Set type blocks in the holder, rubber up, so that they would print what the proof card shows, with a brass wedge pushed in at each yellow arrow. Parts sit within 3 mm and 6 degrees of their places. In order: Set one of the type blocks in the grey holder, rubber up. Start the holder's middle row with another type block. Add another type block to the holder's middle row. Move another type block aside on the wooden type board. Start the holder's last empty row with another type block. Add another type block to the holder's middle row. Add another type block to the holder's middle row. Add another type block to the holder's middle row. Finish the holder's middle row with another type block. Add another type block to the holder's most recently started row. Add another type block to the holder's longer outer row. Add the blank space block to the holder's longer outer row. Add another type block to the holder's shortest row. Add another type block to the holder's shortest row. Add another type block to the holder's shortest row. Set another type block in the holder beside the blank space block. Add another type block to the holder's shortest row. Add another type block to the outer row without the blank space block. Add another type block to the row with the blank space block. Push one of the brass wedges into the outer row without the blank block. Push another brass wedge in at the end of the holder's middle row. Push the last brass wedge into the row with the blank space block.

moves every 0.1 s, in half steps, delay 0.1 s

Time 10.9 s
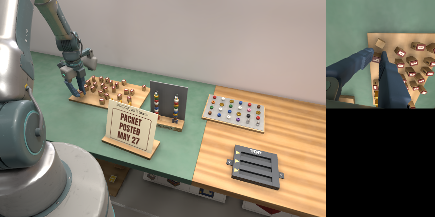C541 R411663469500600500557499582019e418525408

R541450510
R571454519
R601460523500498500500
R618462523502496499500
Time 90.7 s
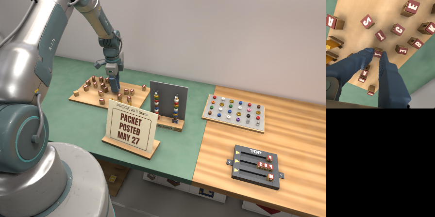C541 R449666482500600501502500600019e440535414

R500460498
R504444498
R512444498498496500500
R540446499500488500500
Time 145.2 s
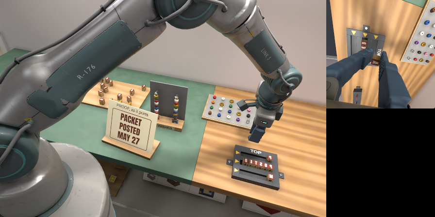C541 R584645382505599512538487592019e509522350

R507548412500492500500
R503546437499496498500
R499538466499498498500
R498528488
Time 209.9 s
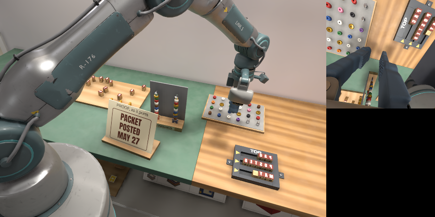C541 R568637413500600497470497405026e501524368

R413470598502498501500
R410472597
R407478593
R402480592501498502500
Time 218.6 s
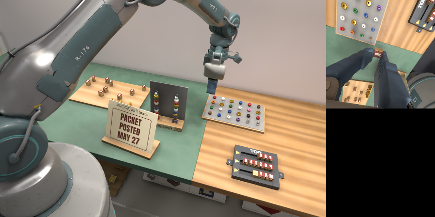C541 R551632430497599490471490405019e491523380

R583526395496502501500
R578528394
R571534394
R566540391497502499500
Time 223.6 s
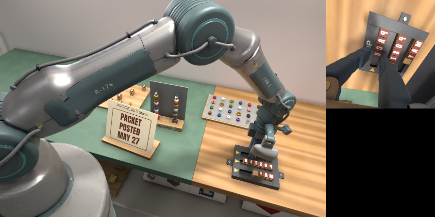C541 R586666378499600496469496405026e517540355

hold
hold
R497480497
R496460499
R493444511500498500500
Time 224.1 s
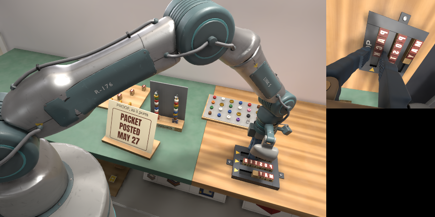C541 R585665378499600496469496405026e517540355

R489440531500492500500
R481434559500486500500
R470430582502482499500
R458432598502476499500
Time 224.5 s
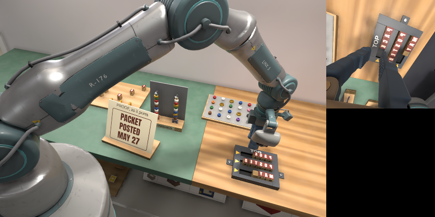C541 R584655382499600496472496404026e512533357

R450438604500472500500
R447444607500468500500
R441450606502466502500
R433456605502464502500
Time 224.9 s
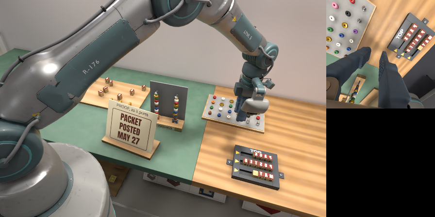C541 R576642403501600496490496401026e504526367

R424462602502462502500
R419466601502460500500
R414472595504460501500
R409478591504458501500
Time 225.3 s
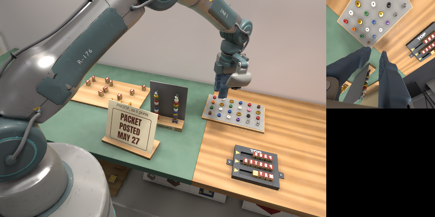C541 R559633428501600497520497402026e494523377

R404482587502458501500
R398486583502460501500
R393492578501460503500
R389496571501462503500
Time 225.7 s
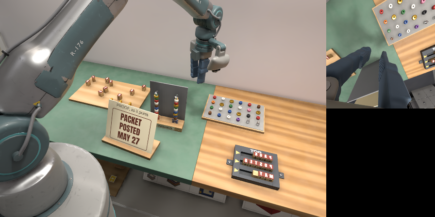C541 R540630448502600498549498413026e483520385

R385500565502462501500
R382506558503466502500
R379510553503468503500
R377514544501472501500
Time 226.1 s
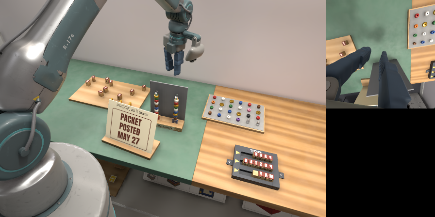C541 R519630461501600499568498427026e472518392

R373516538501474501500
R373520530501478502500
R373524526501484502500
R372528518501492502500
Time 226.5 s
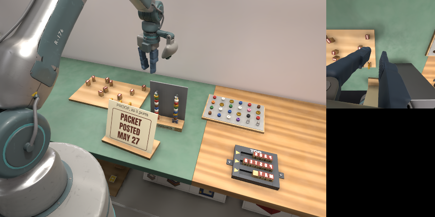C541 R490634471501600500583499444026e459517397

R373532512
R374536505
R375540500
R378544493
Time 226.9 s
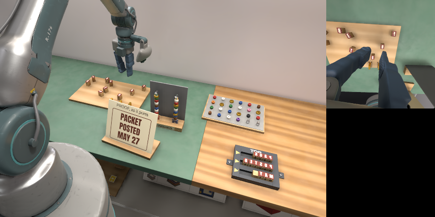C541 R467640474500600500585500447026e447518401

R387548488
R409548486
R433546487
R464538492
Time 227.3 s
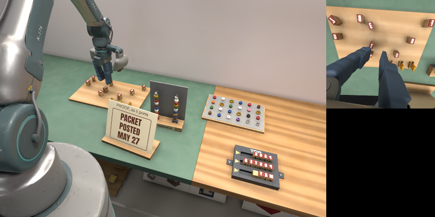C541 R441652473501600500585500447026e435520405

R487528494
R501512497500500500500
hold
hold
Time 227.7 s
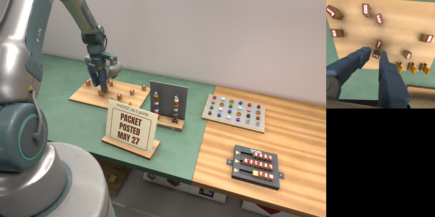C541 R436658472500600500585500447026e433523407

hold
hold
hold
R502498499
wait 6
R500504496
R500512496
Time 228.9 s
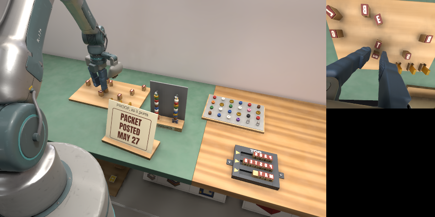C541 R436658472500600500585500447026e433524408

R500520496
R499522498
R499522498
R497520499
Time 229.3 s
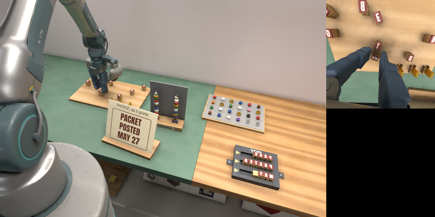C541 R436662472500600500585500447026e433526409

R498514501
R500508500
R501502497
hold
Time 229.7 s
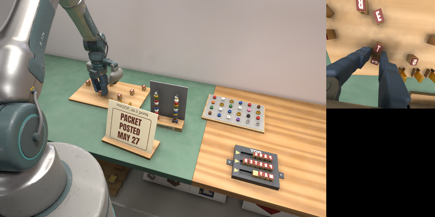C541 R436666472500600500585500447026e433529411

hold
hold
R499498498500500500490
hold
hold
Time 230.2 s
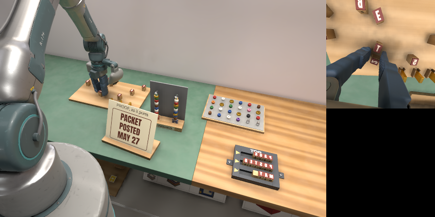C541 R436666472500600500585500447025e433529411

hold
hold
hold
R501478497
R501458497
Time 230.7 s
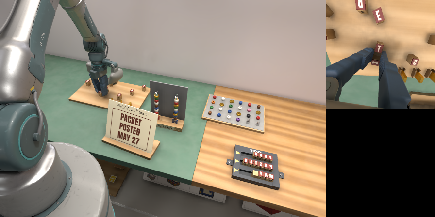C541 R436666472500600500585500447019e433529411

R503436493
R507424484
R516410464
R523402443
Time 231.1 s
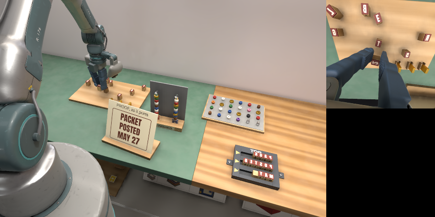C541 R437655471500600500585500447019e433521406

R534398427
R543402417
R550410410
R555420407
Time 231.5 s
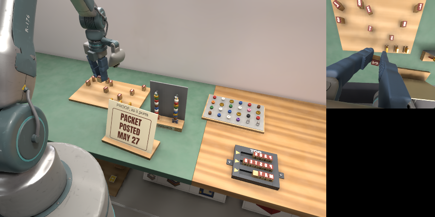C541 R442637459500600501585500447019e436503389

R563428404498510501500
R568438401497522499500
R575448400496544498500
R578458401496562498500
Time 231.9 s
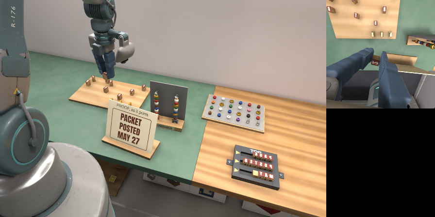C541 R456620438500600501581501441019e440490370

R580468409496574498500
R577478416496578499500
R573488424494580498500
R570494429495580497500
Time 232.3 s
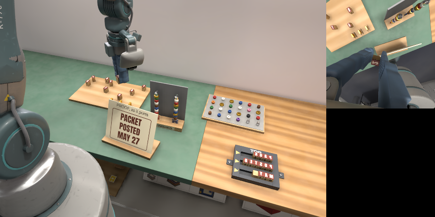C541 R472613419500600499543500410019e444484356

R566500435494580498500
R564502441496580499500
R565506445496580498500
R564508447496580499500
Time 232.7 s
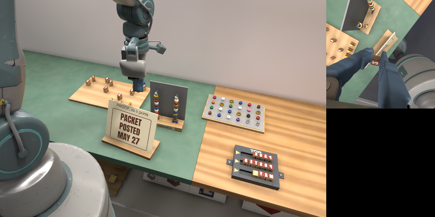C541 R486613405498600497487497401019e448483350

R561510452496580499500
R560512454496580502500
R559516455497580502500
R560518456497578500500
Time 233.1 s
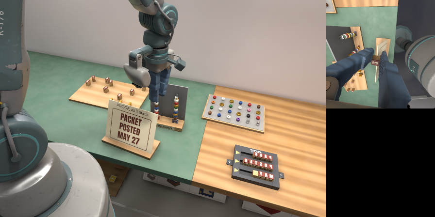C541 R500615395496600496435494424019e455484349

R558518460497578500500
R557518463499578502500
R559520463499578502500
R561522463498578499500
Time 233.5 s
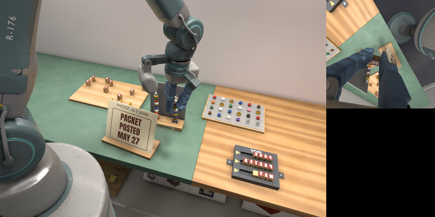C541 R512620387492600499404492472019e464487348

R561524466498578500500
R562526468500578502500
R562528469500578502500
R566530468500578500500
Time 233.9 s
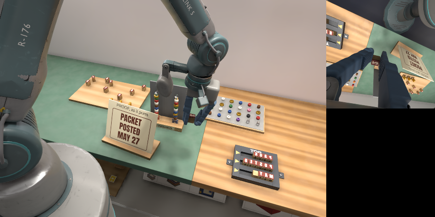C541 R526625380491600503405490529019e475491347

R566530472500578500500
R570532471502578499500
R573536471503580500500
R577540471503580500500
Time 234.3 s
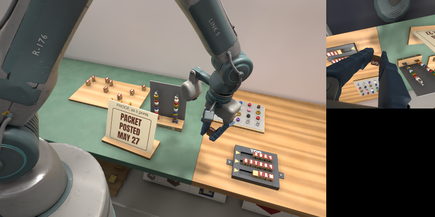C541 R540632374492599508436489576019e486498345

R583544474501578498500
R587548475501578498500
R592556476502576499500
R594562476502570498500
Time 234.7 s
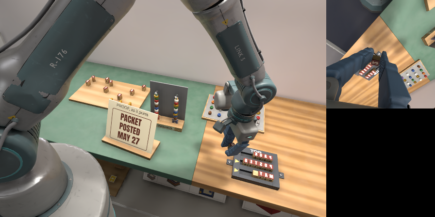C541 R558642369498599512487487598019e498507343

R580562483500554498500
R557556490499538496500
R528542496501520496500
R508528498501508498500
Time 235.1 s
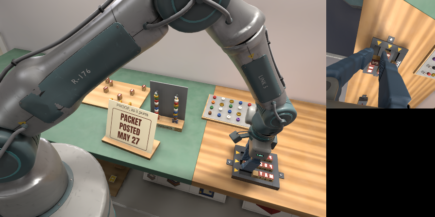C541 R573654365502599513525487596019e510521342

R497512499
hold
R497498499
hold
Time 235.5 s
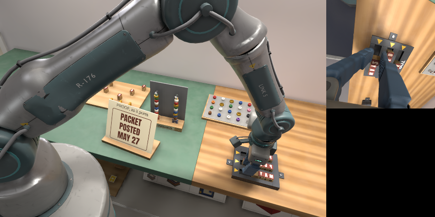C541 R576659365504599513531486594019e512524342

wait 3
R495496497
hold
hold
R497498499
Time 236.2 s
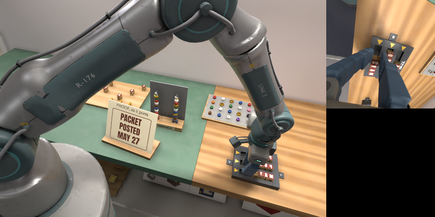C541 R575659365504599513531486594019e512523342

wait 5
R498506501502502499500
R499514503504504499500
R499518503
R498516501
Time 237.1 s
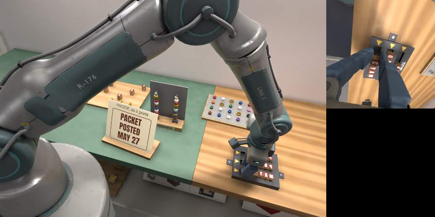C541 R575661366505599514532485593019e513524342

R497512499
R497506497
R497502497
R497502497
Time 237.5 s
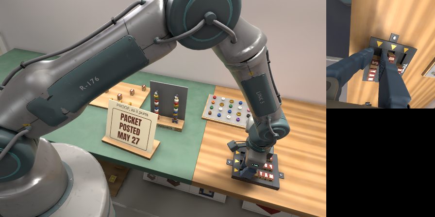C541 R575664366505599515533484593019e514526342

R497504497493500505500
R499504498487500505500
R502504499483500506500
R502500499484500503500
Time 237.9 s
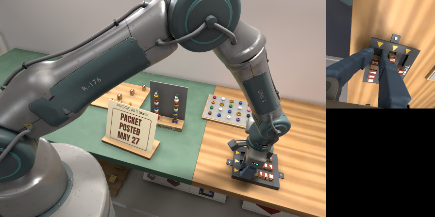C541 R575666366503599510533490594019e514528344

R504498499488500502500
R505498496
hold
hold
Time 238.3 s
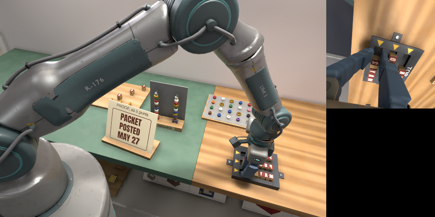C541 R576666366500600501533498594019e515530347

hold
R499498498500500500510
R497496499500500500507
hold
hold
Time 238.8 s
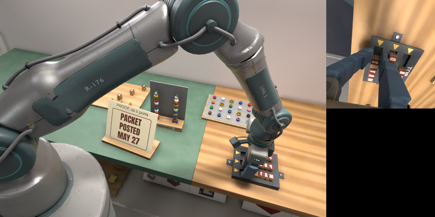C541 R577666365501600502533498594027e515531347

hold
R498498501
hold
hold
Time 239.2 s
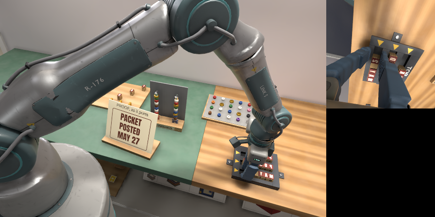C541 R576666365501600502533498594026e515530347

hold
R500478500
R499458503
R498442518500498500500
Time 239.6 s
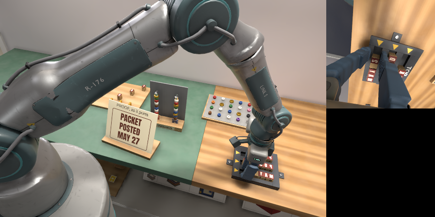C541 R577665366500600502533498594026e515530347

R494440538
R493434570500496500500
R486434596500496500500
R479436614500494500500
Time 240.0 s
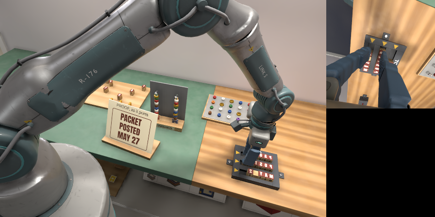C541 R576653374501600502532498595026e509524350

R473444618501494502500
R467452621500494500500
R460458623500492500500
R452464622502492499500
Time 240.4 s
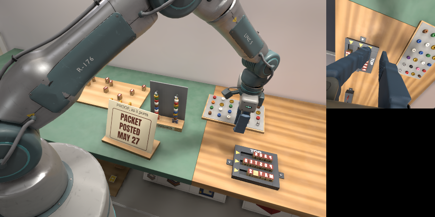C541 R571641399500600501528499596026e503521362

R446470620502492501500
R439476617500490502500
R434482617500490500500
R427486612502490500500
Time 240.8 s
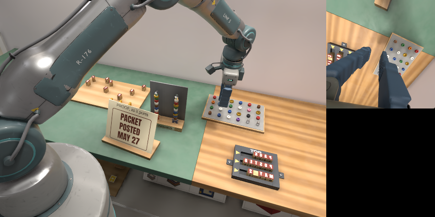C541 R562636422500600501523499597026e495522374

R420490610502490500500
R413494603502490500500
R409498600500490500500
R403500595500490502500
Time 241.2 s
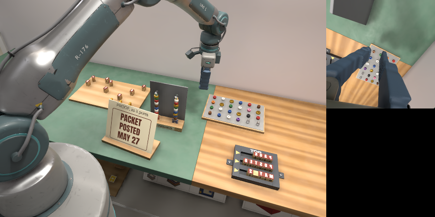C541 R544634448501600501515499599026e487525386

R399504592502490502500
R394508584502490500500
R390510576502490500500
R385514570500492500500
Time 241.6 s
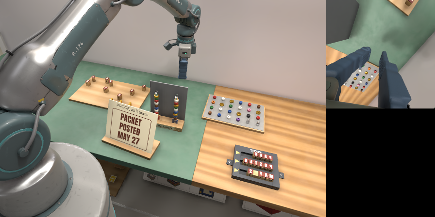C541 R524635468500600500508500600026e477528396

R381516566500492502500
R378518559500490502500
R377520553502490500500
R374522547502492500500
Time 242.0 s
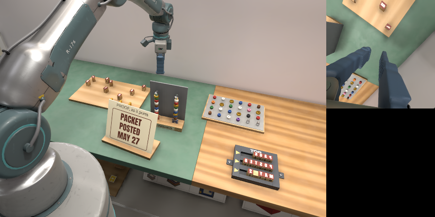C541 R499639483500600500501500600026e465532405

R372524541500494500500
R369524535500494500500
R369528528502492500500
R373532520502494502500
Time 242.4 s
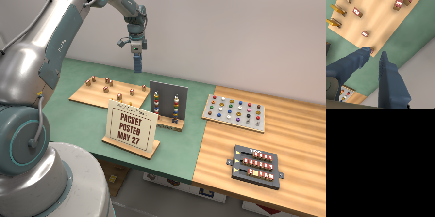C541 R473645492501600500496500600026e451535411

R379534513500496502500
R399536507500496502500
R424538502
R458534498
